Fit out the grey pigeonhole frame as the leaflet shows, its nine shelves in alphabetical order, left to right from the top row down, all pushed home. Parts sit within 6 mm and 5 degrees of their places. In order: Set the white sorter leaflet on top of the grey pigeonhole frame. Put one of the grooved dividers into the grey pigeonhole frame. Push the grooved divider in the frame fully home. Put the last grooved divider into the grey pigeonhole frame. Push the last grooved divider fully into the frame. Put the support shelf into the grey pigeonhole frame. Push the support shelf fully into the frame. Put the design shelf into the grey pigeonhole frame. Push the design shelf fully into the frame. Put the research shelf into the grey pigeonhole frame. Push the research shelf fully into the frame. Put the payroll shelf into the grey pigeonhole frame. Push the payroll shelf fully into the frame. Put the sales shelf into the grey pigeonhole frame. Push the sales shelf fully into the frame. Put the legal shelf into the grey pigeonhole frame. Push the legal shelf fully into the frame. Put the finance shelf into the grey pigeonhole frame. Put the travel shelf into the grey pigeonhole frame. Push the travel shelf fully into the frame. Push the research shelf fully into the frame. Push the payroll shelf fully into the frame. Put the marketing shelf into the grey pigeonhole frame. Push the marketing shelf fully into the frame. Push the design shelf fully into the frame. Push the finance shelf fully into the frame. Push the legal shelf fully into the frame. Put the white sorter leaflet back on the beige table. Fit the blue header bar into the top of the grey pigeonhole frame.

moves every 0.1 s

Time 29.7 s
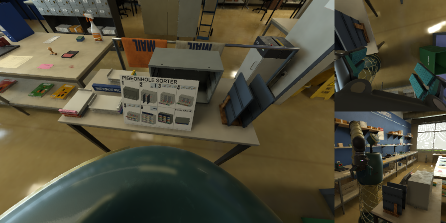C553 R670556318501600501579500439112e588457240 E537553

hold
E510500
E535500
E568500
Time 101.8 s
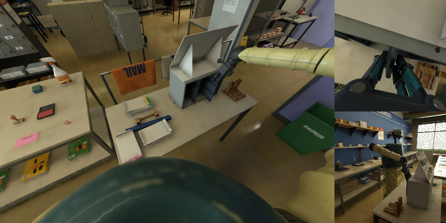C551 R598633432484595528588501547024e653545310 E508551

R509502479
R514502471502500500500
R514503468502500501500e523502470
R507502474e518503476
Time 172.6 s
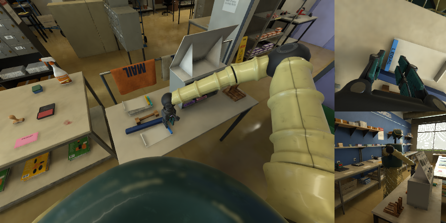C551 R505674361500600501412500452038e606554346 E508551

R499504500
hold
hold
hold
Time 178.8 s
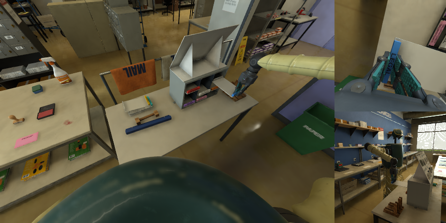C551 R632640405500600501453499588014e664544294 E508551

hold
hold
R493499511
R486499523e486503522
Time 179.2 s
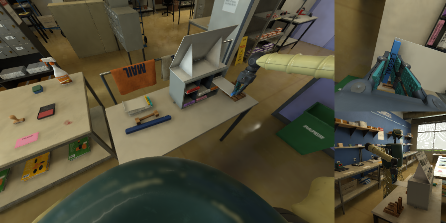C551 R630640408500600501453499588014e662544297 E508551

R481499533e479503530
R479500537500500500510e475503533
R481499535e475505532
R482499531
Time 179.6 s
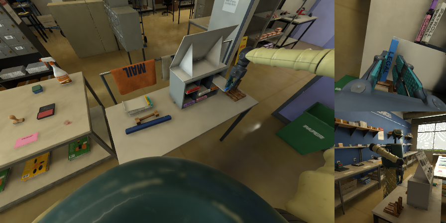C551 R622639423500600500453500588024e653546310 E508551

R484500529501500499500
R485500526502500500500
R489498517505500502500
R495498508509500504500
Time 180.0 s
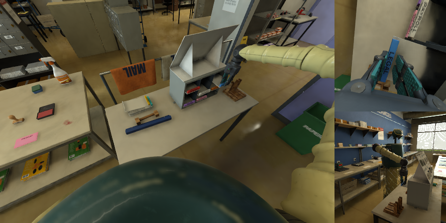C552 R617639432498600505453495588024e646547318 E508551

R498498504513500507500
R498499505516500508500
R496499506517500509500e526511475
R495498507516500509500
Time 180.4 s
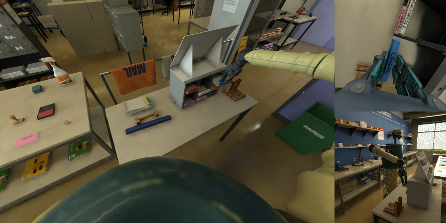C551 R615639435487595527455470584024e654550310 E508551

R496497506516500509500
R496497506517500509500
R496497505517500509500
R496497505516500509500
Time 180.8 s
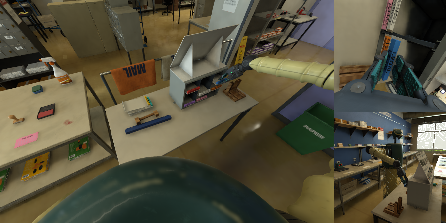C551 R614638438477586546460448575024e662555301 E508551

R497497505514500508500
R497498504511500507500
R496498505507500504500
R495499507
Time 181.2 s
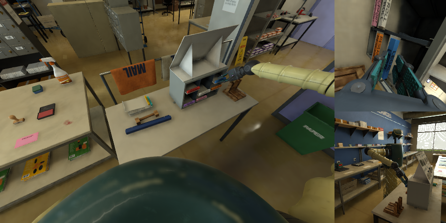C551 R613637440469575559465434566024e666559297 E508551

R495499506
R497500502
hold
hold
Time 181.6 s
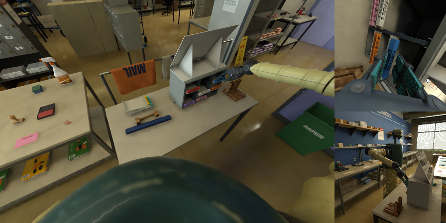C551 R612637442469574559465433566024e665559298 E508551

hold
R503491492e507500489
R507483484500500500514
R511481476
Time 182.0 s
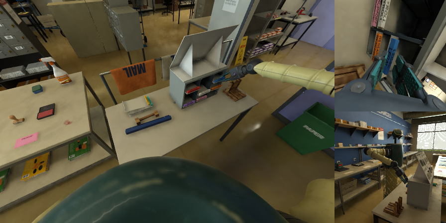C551 R614633437469574560465433566029e668559294 E508551

R509486472500501500500
R497496468498504499500
R483503465496507498500e506485483
R471508463495509498500e502485490
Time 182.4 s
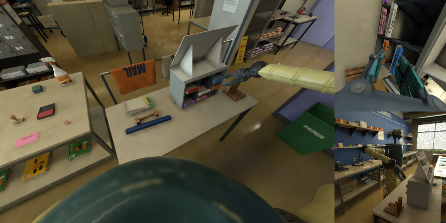C551 R611632423475576559470436570038e672553284 E508551

R464512463494511498500e498485498
R460514466494512498500e494488507
R457515469494511498500e491492514
R455515471493511498500e488494520
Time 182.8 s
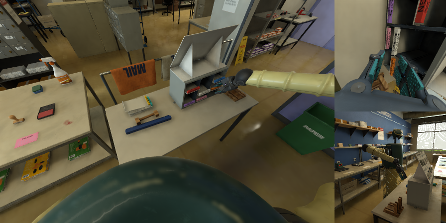C551 R594638408487582556481442580038e670549285 E508551

R454515474493511499500
R452515477494511499500
R451515479494511499500e475495536
R450514481494512499500e472499539
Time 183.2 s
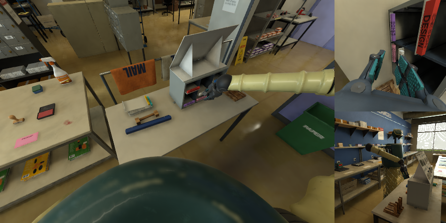C551 R573644398497587550495450587038e662546299 E508551

R450514484494512500500e470501540
R450514486493511500500e465500542
R449513488493511500500e461499542
R448514490494511501500e458502541
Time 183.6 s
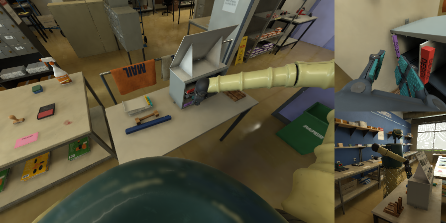C551 R551651393505591541511459590038e647547317 E508551

R448513492494511501500e457504539
R448512495494512501500e455507538
R448512497494512501500e452509536
R447512499494511502500e453511532
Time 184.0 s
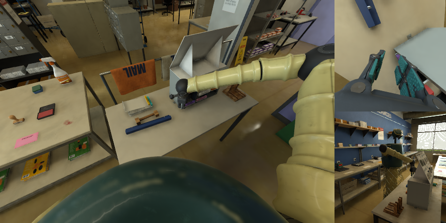C551 R528656391510594531528467590038e627549334 E508551

R447510501494511502500e453513529
R448510502495512502500e452515527
R447510504495512503500e453517524
R447510506494512504500e453517521
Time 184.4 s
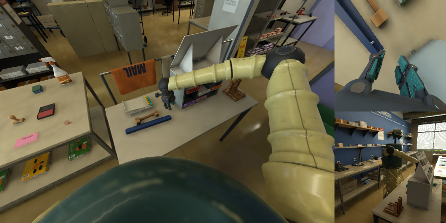C551 R507661392511597522544475586038e606556346 E508551

R448509508495512504500e455518518
R448509510495513504500e454520516
R448509511495513504500e456520513
R449508513495513504500e456522511
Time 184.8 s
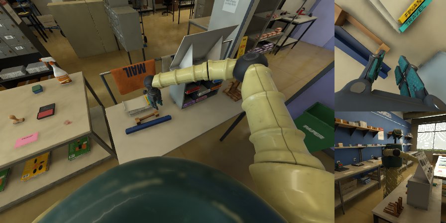C551 R484665396509599511561485578038e585564354 E508551

R453507513496512504500e460519508
R471504508498507503500e477513504
Re494504501
hold
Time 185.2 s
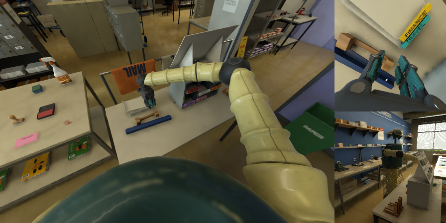C551 R471667400507600506570491571038e574570356 E508551

R502499500
hold
hold
R500501500
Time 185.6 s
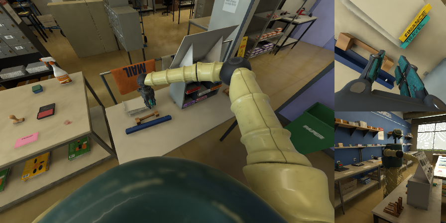C551 R471667400506600506570491571038e574570356 E508551

hold
hold
hold
R478503508498506502500
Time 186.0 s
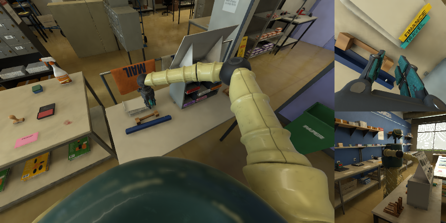C551 R470667401506600506571491570038e574570356 E508551

R456506515496512505500e461519504
R447507518496514505500e456525502
R448507520496514506500e455523500
R449507519497514506500e451521498
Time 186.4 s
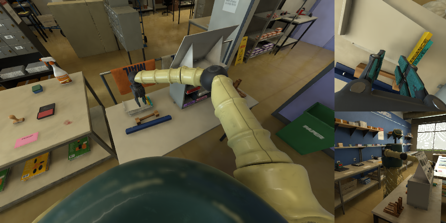C551 R451670408499600499583501556038e556579357 E508551

R450506518498513506500e451522496
R454509512498510505500
R461510505499507504500
R470509497501504503500
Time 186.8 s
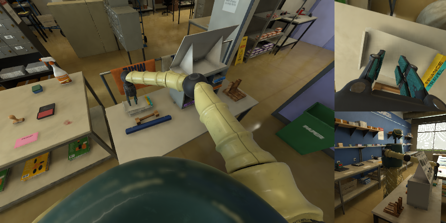C551 R430674413492600496590509542038e536587355 E508551

R478508492e482508497
R483504492e488505497
R486501494e489503498
R487499494500500500500
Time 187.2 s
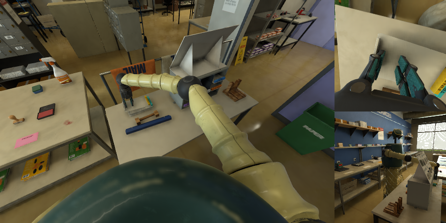C551 R422676410491600496591509541038e529590353 E508551

R488499494
R488498495
R489497495
R495495497
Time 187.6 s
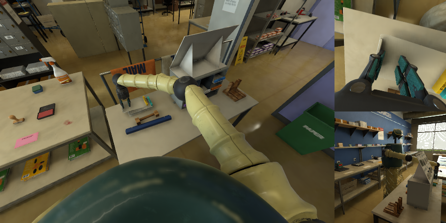C551 R418675408491600496591509541038e525589352 E508551

R503493501
R516492507
R527492512e525496506
R538493518500500501500e534499508
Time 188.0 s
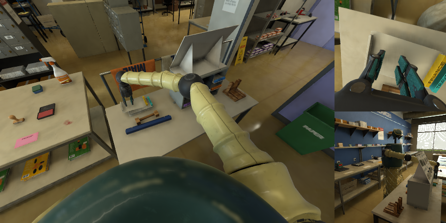C551 R426672412491600497591510541038e531587354 E508551

R545495521e539497507
R548496523499500501500e538497506
R546496521e536498504
R538497517
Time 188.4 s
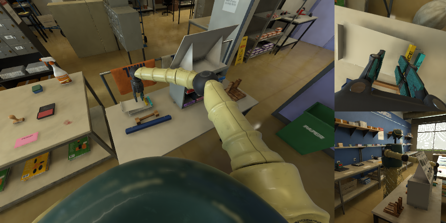C551 R444670420490599496591511541038e547586356 E508551

R528497513
R518498509
R511499505
R507500503
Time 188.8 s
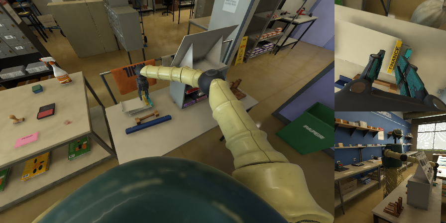C551 R454669425490599496590511541038e554584357 E508551

R505500502
R502499501
hold
hold
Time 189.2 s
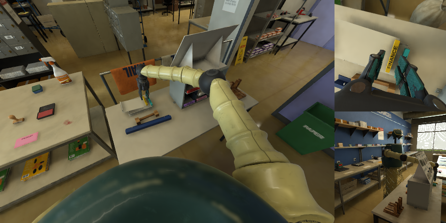C551 R455669425490599496591511541038e554584357 E508551

hold
R501508501500500500485
R501516502e497512499
R500518501e497516499
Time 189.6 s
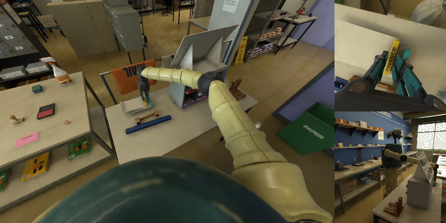C551 R455672426490599496591511541022e554586357 E508551

R500515500e498511499
R500512500
R499511500
R499511499
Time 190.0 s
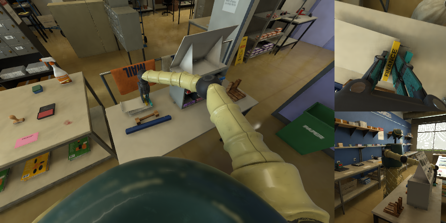C551 R455679426490599496590511541023e552591356 E508551

R499509499
R499505500
hold
R499501500500500500477
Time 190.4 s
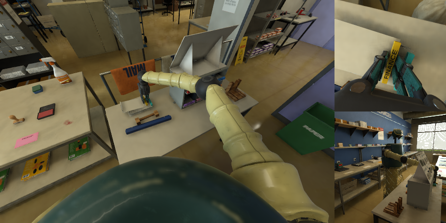C551 R454681426490599496590511541023e551592356 E508551

hold
R500501500
hold
hold
hold
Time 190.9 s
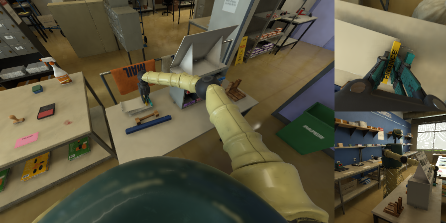C551 R454681426490599496590511541014e551592356 E508551

R500488500
R501476499e507487502
R506468495500502500500e516482502
R514469489500505500500e527481502
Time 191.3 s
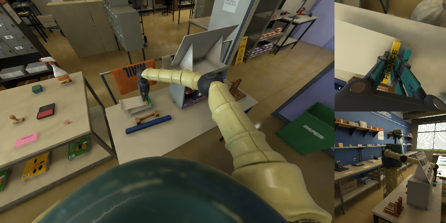C551 R456673424490599496591510540014e555587357 E508551

R524470483500508500500
R533473477499511500500
R538472474499512500500
R540475473499511500500e552477493
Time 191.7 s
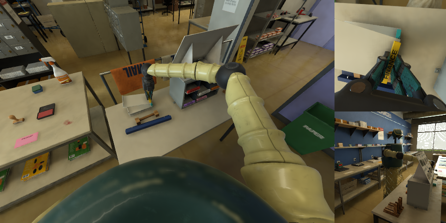C551 R466661417490600499596510528014e575574356 E508551

R541477473499510499500e552483490
R542479473498510499500e549481488
R543479474498510499500e547479486
R543480473499509499500e547483484
